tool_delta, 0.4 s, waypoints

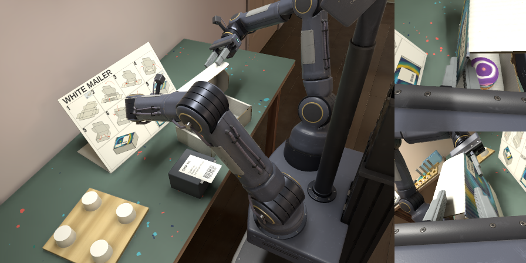R 2 638 1027, -50 21 -84, -68 50 53, 46. L -110 714 909, 53 51 68, 78 1 -62, 10. Base. Camera 872, -6 68 73, 100 9 0

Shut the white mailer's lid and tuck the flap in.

R487517503502498508487 L501499500501501498496
